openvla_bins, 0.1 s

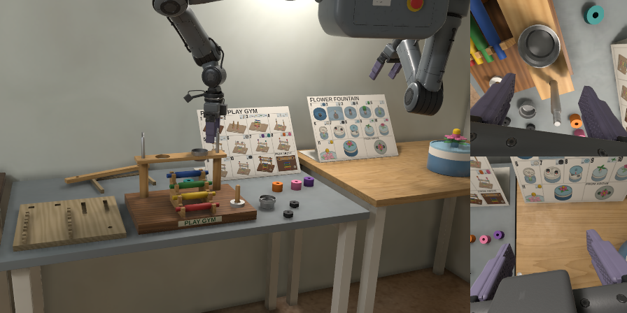R 570 -314 1812, -28 71 65, 86 -12 50, 94. L -77 -70 1626, -3 96 28, 15 -27 95, 82. Base. Camera 615, 3 -96 -28

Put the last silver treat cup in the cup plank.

128 128 128 128 128 128 255 142 137 127 128 128 128 222 128 128 128
